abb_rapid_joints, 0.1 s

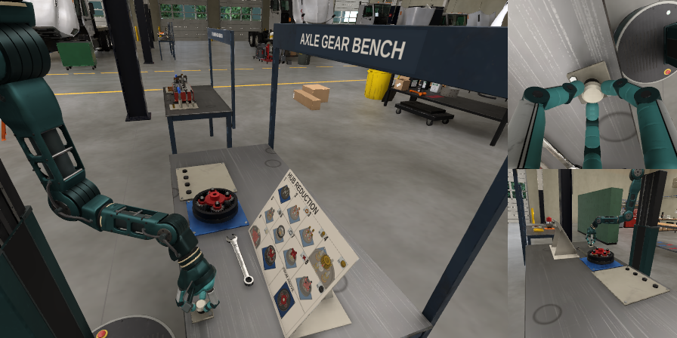R joints 29 -1 88 -16 -50 -154, 381 -193 29, 0 0 -100, -66 75 0, 26, tips 0 -21 152, 19 11 152, -18 10 153. Torso joints 842. Base. Camera 381 -666 708, 26 84 -49, 96 -28 2
MoveAbsJ [29.0,-0.7,88.1,-16.3,-50.4,-153.9], vmax, fine, tool0;
g_MoveTo 25.5;
Set_thumb [0.0,-20.9,152.5];
Set_index [18.7,10.8,151.9];
Set_middle [-17.9,10.3,152.7];
Set_torso [842.5];
Set_base [0.0,0.0,0.0];

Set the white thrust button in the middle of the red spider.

MoveAbsJ [29.0,-0.8,88.8,-16.2,-51.0,-154.1], vmax, fine, tool0;
g_MoveTo 10.7;
Set_thumb [0.0,-15.6,150.3];
Set_index [13.2,7.1,149.3];
Set_middle [-9.8,5.9,149.4];
Set_base [-0.2,0.0,0.0];
